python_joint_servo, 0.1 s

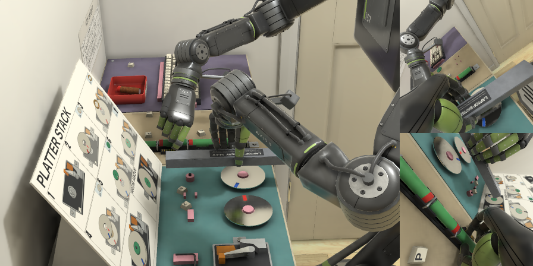R joints 44 34 -58 89 74 -50 -61, 516 -75 808, 36 5 -93, -1 100 5, 6, tips 17 32 107, 18 60 109, 7 45 63, -10 43 56, -22 42 51. L joints 44 41 -55 111 81 -72 -37, 380 80 877, -1 0 -100, 4 100 0, 27, tips 15 -26 124, 21 -68 125, 4 -68 125, -12 -68 121, -27 -64 109. Torso joints 433. Base. Camera 489 1059 1523, -3 -86 -52, -100 5 -3
right.servo_j([0.763, 0.590, -1.016, 1.546, 1.284, -0.872, -1.060])
right.gripper.move(0.006)
right.move_thumb(0.017, 0.032, 0.107)
right.move_index(0.018, 0.060, 0.109)
right.move_middle(0.007, 0.045, 0.063)
right.move_ring(-0.010, 0.043, 0.056)
right.move_little(-0.022, 0.042, 0.051)
left.servo_j([0.776, 0.715, -0.958, 1.940, 1.422, -1.259, -0.642])
left.gripper.move(0.027)
left.move_thumb(0.015, -0.026, 0.124)
left.move_index(0.021, -0.068, 0.125)
left.move_middle(0.004, -0.068, 0.125)
left.move_ring(-0.012, -0.068, 0.121)
left.move_little(-0.027, -0.064, 0.109)
torso.move(0.433)
base.move(0.000, 0.000, 0.000)

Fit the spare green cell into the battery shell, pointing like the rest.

right.servo_j([0.776, 0.576, -1.016, 1.516, 1.318, -0.902, -1.066])
right.gripper.move(0.000)
right.move_thumb(0.017, 0.040, 0.102)
right.move_index(0.020, 0.049, 0.103)
right.move_ring(-0.010, 0.042, 0.056)
right.move_little(-0.022, 0.042, 0.050)
left.servo_j([0.776, 0.715, -0.958, 1.942, 1.422, -1.259, -0.641])
left.gripper.move(0.012)
left.move_thumb(0.016, -0.047, 0.118)
left.move_index(0.020, -0.058, 0.123)
left.move_middle(0.004, -0.061, 0.123)
left.move_ring(-0.012, -0.066, 0.120)
left.move_little(-0.028, -0.064, 0.109)
